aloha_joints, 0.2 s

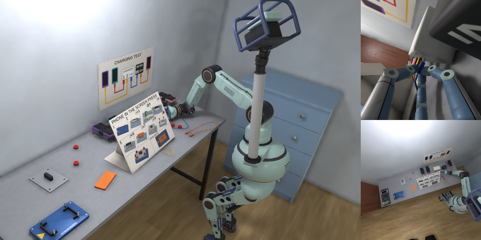R joints 11 59 92 107 81 26, 592 119 44, 49 87 -8, -14 -1 -99, 3, tips 0 -13 146, 5 6 144, -6 6 145. Torso joints 229. Base. Camera -390 1551 1072, 41 -75 -51, -84 -54 11
[0.185, 1.025, 1.604, 1.863, 1.418, 0.456, 0.02, 0.000, -0.013, 0.146, 0.005, 0.006, 0.144, -0.006, 0.006, 0.145, 0.229, 0.000, 0.000, 0.000]

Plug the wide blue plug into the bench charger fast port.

[0.181, 1.027, 1.602, 1.867, 1.416, 0.456, 0.03, 0.000, 0.005, 0.136, -0.010, -0.006, 0.132, 0.012, -0.007, 0.131, 0.229, 0.000, 0.000, 0.000]
